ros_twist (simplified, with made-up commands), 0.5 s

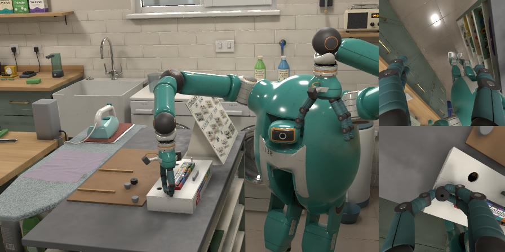R 537 -176 968, 0 1 -100, -54 -84 -1, 16, tips 0 -18 145, 12 14 146, -12 16 146. L 410 305 1241, 0 0 -100, 0 -100 0, 126, tips 0 75 145, 12 -74 147, -12 -74 147. Base. Camera 1508 882 1647, -68 -67 -30, -69 72 -5

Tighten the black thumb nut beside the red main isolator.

right_twist: {linear: {x: 0.001, y: 0.001, z: 0.000}, angular: {x: 0.02, y: 0.00, z: 0.47}}
right_gripper: {position: 0.019}
right_thumb: {thumb_x: 0.000, thumb_y: -0.046, thumb_z: 0.020}
right_index: {index_x: 0.000, index_y: 0.036, index_z: 0.014}
right_middle: {middle_x: 0.000, middle_y: 0.038, middle_z: 0.014}
left_twist: {linear: {x: 0.000, y: 0.000, z: 0.000}, angular: {x: 0.00, y: 0.00, z: 0.00}}
left_gripper: {position: 0.126}
left_thumb: {thumb_x: 0.000, thumb_y: 0.000, thumb_z: 0.000}
left_index: {index_x: 0.000, index_y: 0.000, index_z: 0.000}
left_middle: {middle_x: 0.000, middle_y: 0.000, middle_z: 0.000}
cmd_vel: {linear: {x: 0.000, y: 0.000}, angular: {z: 0.000}}
